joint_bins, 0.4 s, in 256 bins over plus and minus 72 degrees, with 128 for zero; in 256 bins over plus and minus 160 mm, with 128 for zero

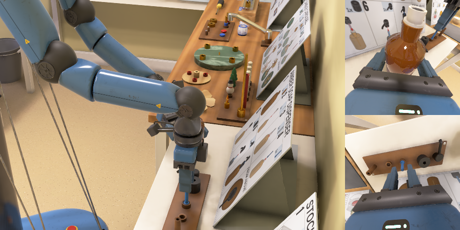R joints 7 22 64 0 -85 -1, 559 -273 85, 0 0 -100, 10 99 0, 28. L joints -15 10 46 105 -33 59, 552 -30 62, 62 -71 -34, -75 -66 0, 80. Torso joints 830. Base. Camera 627 -1214 831, -10 86 -51, 99 12 1

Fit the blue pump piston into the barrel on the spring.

128 130 117 128 137 128 76 128 128 128 128 128 128 190 128 128 128 128
